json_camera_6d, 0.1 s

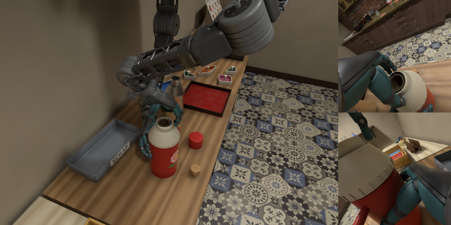R -37 139 929, 62 77 -17, -70 43 -57, 96, tips 15 -14 122, 21 103 125, 4 101 126, -12 97 123. L -17 34 832, -3 78 62, -100 2 -8, 69, tips 15 -5 124, 24 -89 125, 6 -89 125, -10 -40 66. Base. Camera 802, 3 -78 -63
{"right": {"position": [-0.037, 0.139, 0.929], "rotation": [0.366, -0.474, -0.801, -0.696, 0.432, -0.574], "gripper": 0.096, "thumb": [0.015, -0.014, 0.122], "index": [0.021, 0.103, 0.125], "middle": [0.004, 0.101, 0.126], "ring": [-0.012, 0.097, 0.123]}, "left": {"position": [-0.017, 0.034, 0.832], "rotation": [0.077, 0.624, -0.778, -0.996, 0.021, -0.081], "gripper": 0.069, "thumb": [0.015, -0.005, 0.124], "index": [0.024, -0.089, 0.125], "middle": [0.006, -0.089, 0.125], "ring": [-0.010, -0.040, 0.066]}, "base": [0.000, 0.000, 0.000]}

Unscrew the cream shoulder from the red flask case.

{"right": {"position": [-0.036, 0.140, 0.929], "rotation": [0.367, -0.473, -0.801, -0.695, 0.432, -0.574], "gripper": 0.086, "thumb": [0.013, 0.032, 0.123], "index": [0.021, 0.075, 0.129], "middle": [0.004, 0.078, 0.125], "ring": [-0.012, 0.089, 0.124]}, "left": {"position": [-0.017, 0.034, 0.832], "rotation": [0.079, 0.624, -0.778, -0.996, 0.023, -0.083], "gripper": 0.060, "thumb": [0.015, -0.010, 0.124], "index": [0.024, -0.083, 0.125], "middle": [0.006, -0.084, 0.125], "ring": [-0.010, -0.040, 0.065]}, "base": [0.000, 0.000, -0.001]}
